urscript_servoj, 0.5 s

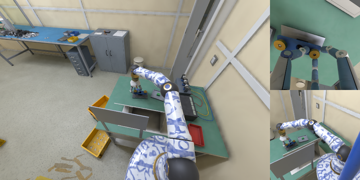R joints -3 75 63 56 -62 77 -31, 607 283 71, 0 0 -100, 11 99 0, 37, tips 0 -26 146, 23 13 146, -23 13 147. Torso joints 595. Base. Head 11 49. Camera 17 167 767, 65 13 -75, 20 -98 0
servoj([-0.0553, 1.3070, 1.0978, 0.9811, -1.0820, 1.3510, -0.5481])
rq_move(189)
set_thumb([0.000, -0.026, 0.146])
set_index([0.023, 0.013, 0.146])
set_middle([-0.023, 0.013, 0.147])
set_torso([0.595])
set_base([0.000, 0.000, 0.0000])
set_head([0.1999, 0.8490])

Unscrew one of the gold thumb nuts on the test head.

servoj([-0.0783, 1.2614, 0.9921, 0.9852, -0.9746, 1.3003, 0.5530])
rq_move(188)
set_index([0.023, 0.012, 0.146])
set_middle([-0.022, 0.013, 0.146])
set_base([0.000, 0.000, 0.0005])
